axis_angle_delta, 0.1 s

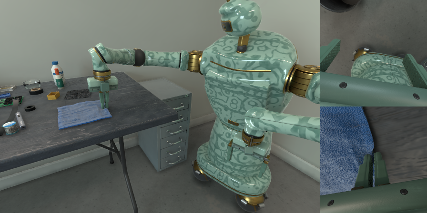R 691 -361 755, 7 -1 -100, -95 30 -7, 5. L 418 161 577, 0 0 -100, 0 -100 0, 110. Camera 1013 291 1089, -64 -63 -44, -70 71 0

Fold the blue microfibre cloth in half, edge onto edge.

right position: 0.5 -0.2 -0.4; rotation: 0.08 0.99 0.07 0.4; gripper: 0.7
left position: 0.0 0.0 0.0; rotation: 0.36 0.93 0.01 0.1
